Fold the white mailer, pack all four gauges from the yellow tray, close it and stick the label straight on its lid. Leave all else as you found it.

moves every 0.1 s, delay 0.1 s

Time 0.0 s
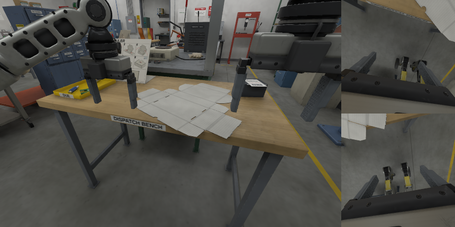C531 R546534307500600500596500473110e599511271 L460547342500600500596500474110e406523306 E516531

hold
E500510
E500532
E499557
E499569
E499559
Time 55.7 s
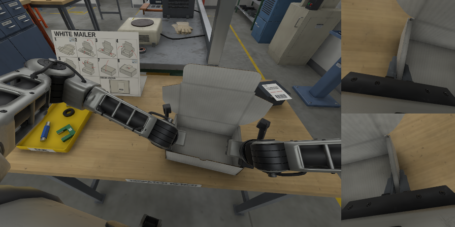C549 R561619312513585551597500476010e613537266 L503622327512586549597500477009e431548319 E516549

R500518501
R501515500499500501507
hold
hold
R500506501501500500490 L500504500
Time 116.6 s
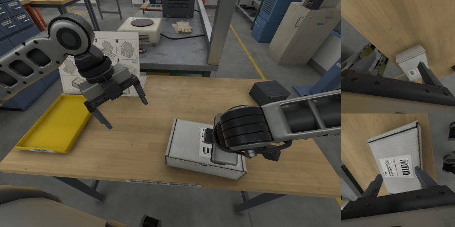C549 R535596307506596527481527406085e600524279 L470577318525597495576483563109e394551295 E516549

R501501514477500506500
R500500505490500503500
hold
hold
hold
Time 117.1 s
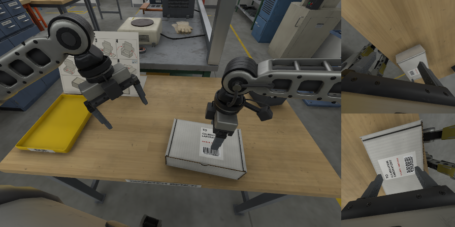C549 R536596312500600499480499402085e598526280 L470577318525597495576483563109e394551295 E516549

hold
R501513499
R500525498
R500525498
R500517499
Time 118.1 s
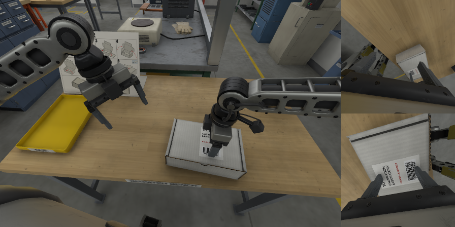C549 R536607312501600503480503402085e598531280 L470577318525597495576483563109e394551295 E516549

R500501500504499499500
R500496500501500500500
R500491500498500501500
R500489501497500501500
R501492500497500500460
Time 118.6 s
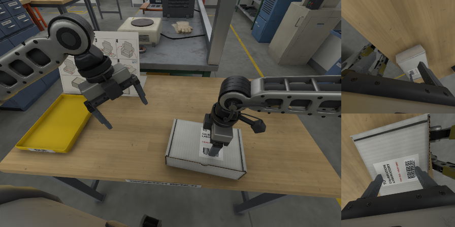C549 R536604312500600503481503402085e598530280 L470577318525597495576483563109e394551295 E516549

R500498500498500500460
R500503500500500500460
R500507500500500500471
R500508500
R500509500
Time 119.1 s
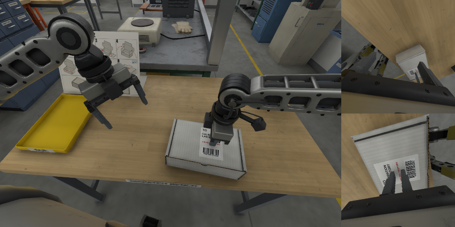C549 R536605312500600501481501402016e598531280 L470577318525597495576483563109e394551295 E516549

R500509500
R500506500
hold
hold
R501489500
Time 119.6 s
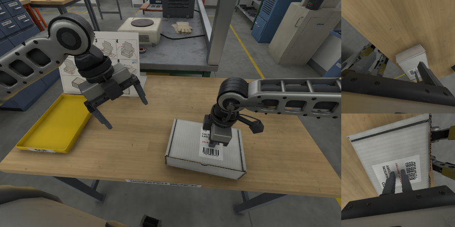C549 R536607312500600502481502402016e598532281 L470577318525597495576483563109e394551295 E516549

R504474499500500500540
R517459495501497502540
R532454488501494503540
R548461483502490506540
R557474480502487508540
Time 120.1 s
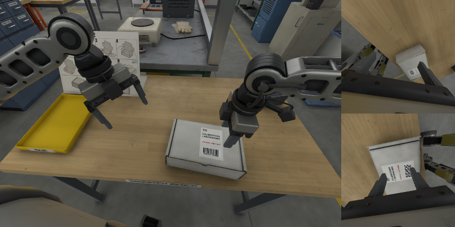C549 R548588307495600504489503401091e612523268 L470577318525597495576483563109e394551295 E516549

R562482478503485508519
R563484477503484508500
R560486478502485508500
R556488480502486508500
R545490484502489506500
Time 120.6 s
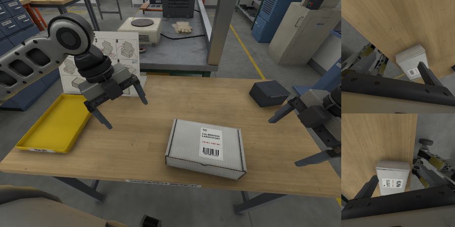C549 R580579296478598506515509402110e629526231 L470577318525597495576483563109e394551295 E516549

R531493489501492504500
R516496495
R505499498500499500500
hold
hold
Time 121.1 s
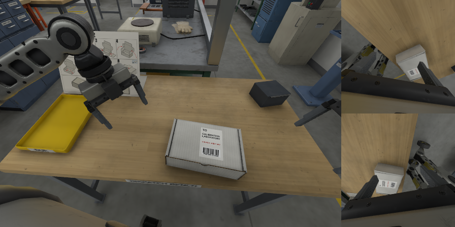C549 R589577293474597505522511403110e630526223 L470577318525597495576483563109e394551295 E516549

hold
hold
hold
hold
hold
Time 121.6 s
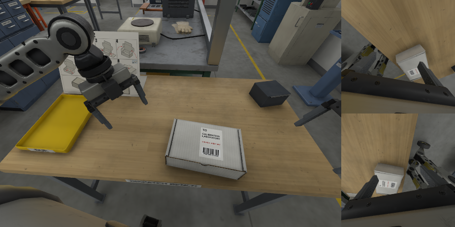C549 R589577293475597505522511403110e630526223 L470577318525597495576483563109e394551295 E516549

hold
hold
hold
hold
hold
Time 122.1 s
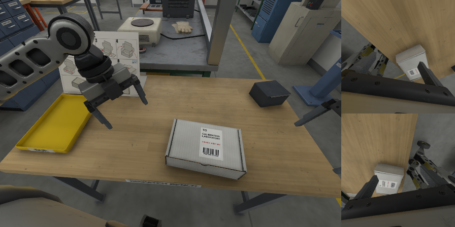C549 R589577293475597505522511403110e630526223 L470577318525597495576483563109e394551295 E516549

done
